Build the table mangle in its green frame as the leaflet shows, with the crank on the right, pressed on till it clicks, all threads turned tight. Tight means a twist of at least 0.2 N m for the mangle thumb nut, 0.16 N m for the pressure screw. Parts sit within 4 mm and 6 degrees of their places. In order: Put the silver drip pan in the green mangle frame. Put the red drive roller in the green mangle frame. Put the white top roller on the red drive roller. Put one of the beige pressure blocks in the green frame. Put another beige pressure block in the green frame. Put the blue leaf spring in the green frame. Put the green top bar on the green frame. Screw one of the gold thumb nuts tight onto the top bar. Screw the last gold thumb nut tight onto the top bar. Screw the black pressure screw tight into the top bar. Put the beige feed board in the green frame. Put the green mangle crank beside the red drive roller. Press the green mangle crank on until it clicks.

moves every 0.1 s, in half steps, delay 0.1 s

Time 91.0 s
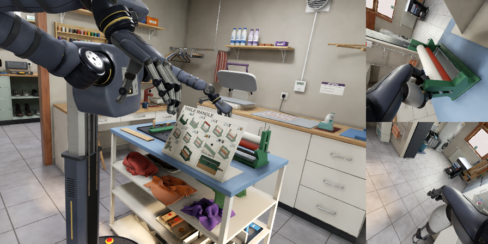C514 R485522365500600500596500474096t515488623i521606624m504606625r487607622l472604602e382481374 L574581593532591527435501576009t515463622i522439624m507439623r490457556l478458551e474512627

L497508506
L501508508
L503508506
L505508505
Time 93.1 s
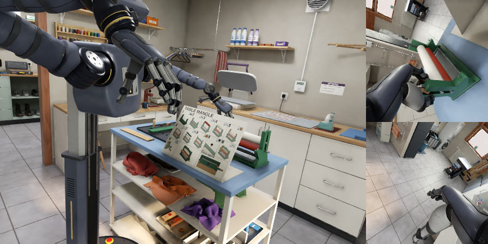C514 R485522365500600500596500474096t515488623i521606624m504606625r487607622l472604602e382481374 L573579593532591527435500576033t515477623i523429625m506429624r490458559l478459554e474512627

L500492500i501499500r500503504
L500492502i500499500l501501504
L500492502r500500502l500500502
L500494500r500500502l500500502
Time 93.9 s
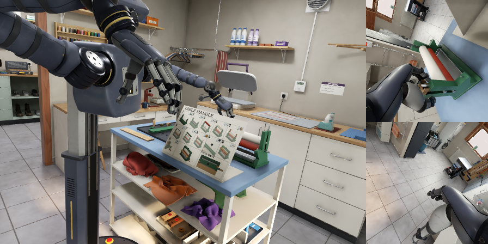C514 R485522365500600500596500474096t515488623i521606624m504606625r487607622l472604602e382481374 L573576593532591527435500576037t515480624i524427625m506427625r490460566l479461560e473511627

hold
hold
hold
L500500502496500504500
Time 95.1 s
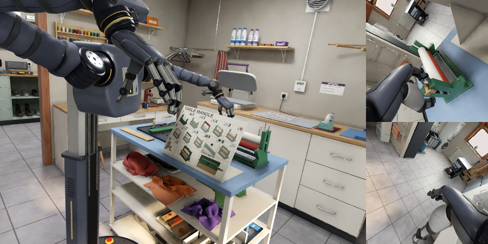C514 R485522365500600500596500473096t515488623i521606624m504606625r487607622l472604602e382481374 L572576594516598513435501576038t515480624i524426625m506426625r490460566l479461560e476512627

L500500502
hold
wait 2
Lt500497500m500500501
L500500500t500489500i500501500
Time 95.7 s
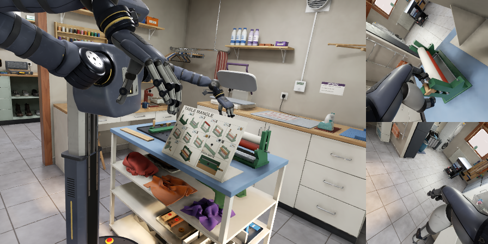C514 R485522365500600500596500473096t515488623i521606624m504606625r487607622l472604602e382481374 L572576594515598512435501576038t515479624i524426625m506426625r490460566l479461560e477513626

Li500501500m499500500
Lt500499500i500502500m500503499r500500499
Lt501494498i499507499m500507498r500500497l500500498
Lt502484494i499513497m500512496l501500497
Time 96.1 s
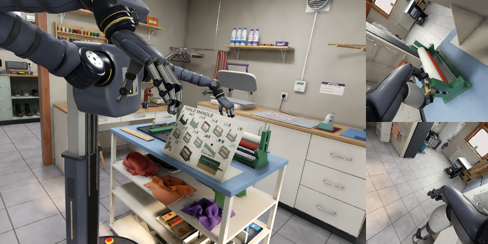C514 R485522365500600500596500474096t515488623i521606624m504606625r487607622l472604602e382481374 L572576594515598512435501576030t515472624i524426626m506427625r490460566l479461560e477513626

Lt503477491i498515496m499515495r500500497
Lr500500497l501499497
Lt502477491i498516496m499516495r500500497
Lr500500497l500500498
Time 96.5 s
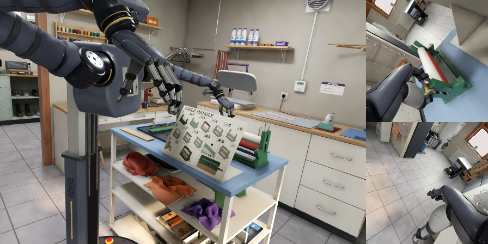C514 R485522365500600500596500473096t515488623i521606624m504606625r487607622l472604602e382481374 L573576594515598512435501576024t515468623i523429625m506429625r490460562l479460556e477513626

L500500500r500500497l500500498
L500500500i499516496l500500498
L500500500r500499497l500499498
L502500498
hold
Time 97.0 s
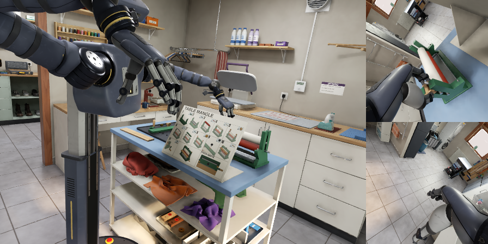C514 R485522365500600500596500474096t515488623i521606624m504606625r487607622l472604602e382481374 L573576594515598512435501576024t515469623i523430625m505430625r490460558l479460553e477513626

L502498498t503475490i499514496m500514495r499499499l500499499
L502498498
L502500496
Lr500498499
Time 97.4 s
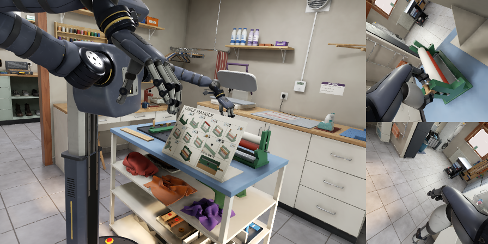C514 R485522365500600500596500474096t515488623i521606624m504606625r487607622l472604602e382481374 L573576593515598512435501576024t515469623i524431625m506431625r490458557l478459552e477513626

hold
L502500496
L502506496
L502512498
L502520498
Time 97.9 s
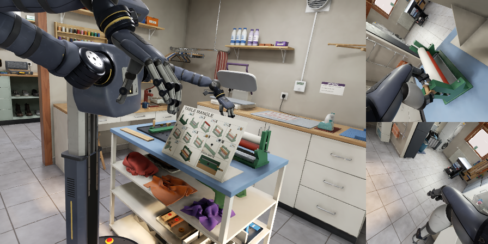C514 R485522365500600500596500474096t515488623i521606624m504606625r487607622l472604602e382481374 L573577593515598512435501576024t515470623i524431625m506431625r490457556l478459551e478513626

L500524498
L502522498
L502518498
hold
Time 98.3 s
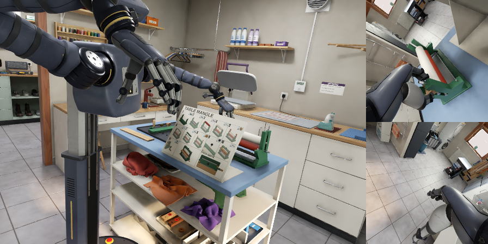C514 R485522365500600500596500474096t515488623i521606624m504606625r487607622l472604602e382481374 L573581593514598512435501576024t516470623i524431625m506432625r490457556l478459551e478514626

hold
hold
Lt501486496i499507499m500506498
Lt500499500i500500501m500501500
Lt500501500i500499500m500499500
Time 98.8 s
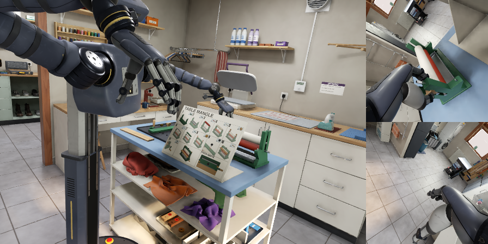C514 R485522365500600500596500473096t515488623i521606624m504606625r487607622l472604602e382481374 L573582593515598512435501576025t516471623i524431625m506431625r490457556l478459551e479514626

L500502498t500502500i500497500m500497500
Lt500501500m500497500
Li500498500m500498500
Lm500501500
